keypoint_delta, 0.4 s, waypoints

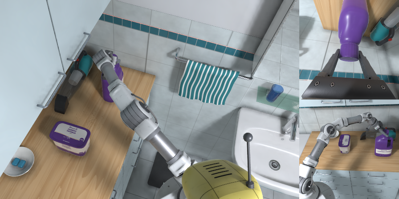R -98 1121 1016, 12 74 66, -98 0 18, 57. Camera 1388, 7 82 57, 100 -8 0

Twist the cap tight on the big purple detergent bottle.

R491501501530501480508501507
